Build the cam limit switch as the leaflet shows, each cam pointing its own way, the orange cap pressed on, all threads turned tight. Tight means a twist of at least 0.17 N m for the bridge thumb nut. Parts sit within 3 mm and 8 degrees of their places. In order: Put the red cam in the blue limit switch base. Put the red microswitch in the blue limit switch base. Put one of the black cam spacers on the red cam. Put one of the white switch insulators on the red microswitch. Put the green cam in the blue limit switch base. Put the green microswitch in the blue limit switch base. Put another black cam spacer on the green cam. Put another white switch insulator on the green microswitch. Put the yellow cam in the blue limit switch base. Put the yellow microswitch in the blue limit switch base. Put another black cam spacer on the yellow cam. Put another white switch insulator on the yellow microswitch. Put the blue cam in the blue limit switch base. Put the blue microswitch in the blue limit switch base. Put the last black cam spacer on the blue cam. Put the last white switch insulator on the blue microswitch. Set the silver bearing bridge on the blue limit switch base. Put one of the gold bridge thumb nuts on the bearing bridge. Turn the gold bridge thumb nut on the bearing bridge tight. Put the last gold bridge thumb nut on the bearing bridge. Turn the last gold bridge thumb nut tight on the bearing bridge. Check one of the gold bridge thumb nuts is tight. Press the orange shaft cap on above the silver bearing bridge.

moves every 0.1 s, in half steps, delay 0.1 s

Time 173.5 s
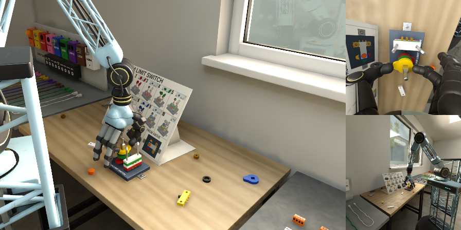C526 R463642477500600499433499426045t500464659i530595676m500532660r470595676e400476466

Rt500498501i500515492m500503502r500516491
Rt500499500i500517490r500517491
Ri500516490r500521487
Ri500514490r500515489
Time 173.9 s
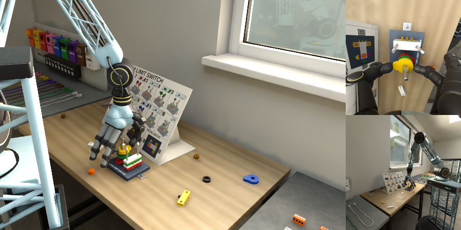C526 R463642477500600499433499426049t500463659i530612666m500535662r470614666e400476466

R500492500i500511491r500510492
R500482500i500507494r500504496e495488484
R500464500i500504496r500505496
R500444500r500505496
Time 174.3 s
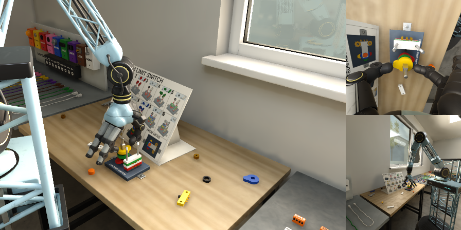C526 R463638477500600499433499426049t500463659i530623658m500535662r470621660e399474463

R500430498t500503499m500497498r500503497
R502422496500496500500t500507499m500494498r500501499
R515420485500484500500t500510499i500501500m500491499
R534418468500464500500t500509499m500489499
